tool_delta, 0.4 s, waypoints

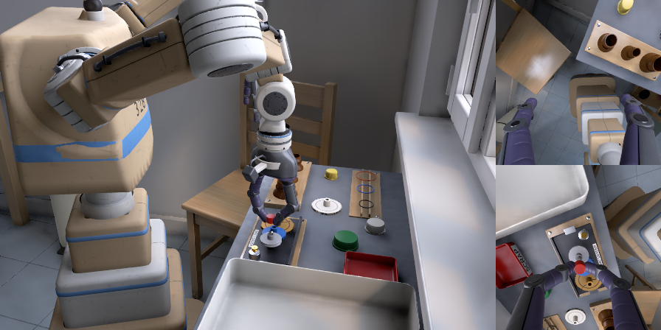R 45 460 729, 0 100 0, -80 0 59, 9, tips 0 -11 144, 0 14 146. L 9 389 1165, 0 100 0, 19 0 -98, 126, tips 0 75 146, 0 -74 147. Base. Camera 1311, 0 43 90, 100 0 0

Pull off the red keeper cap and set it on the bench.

R497465494500500525491t500518491i500469484 L500500500500500500500 B500500500
